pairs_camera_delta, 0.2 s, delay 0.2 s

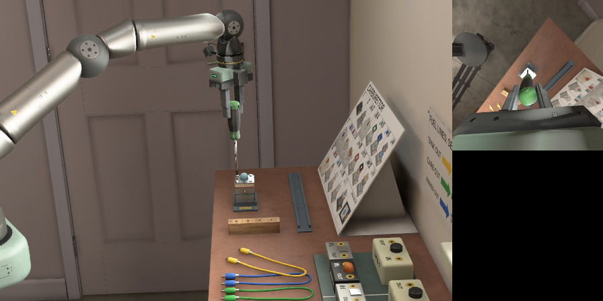R 17 -102 1943, 5 93 36, 72 -28 63, 34. Base. Camera 845, -5 -93 -35

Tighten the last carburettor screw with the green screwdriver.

position x=+3 y=+2 z=+3 rotation rx=+2.7 ry=+49.6 rz=+18.8 grip=-5 | base forward=+0 left=+0 turn_left=+0.0
